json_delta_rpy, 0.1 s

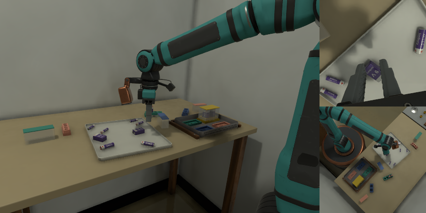R 497 275 79, 0 -1 -100, -92 38 0, 23. Camera -243 541 367, 88 -37 -29, -37 -93 6

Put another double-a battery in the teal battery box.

{"arm": {"position": {"x": -10.0, "y": 6.0, "z": -2.4}, "rotation": {"roll": -3.0, "pitch": 1.4, "yaw": -2.4}}}
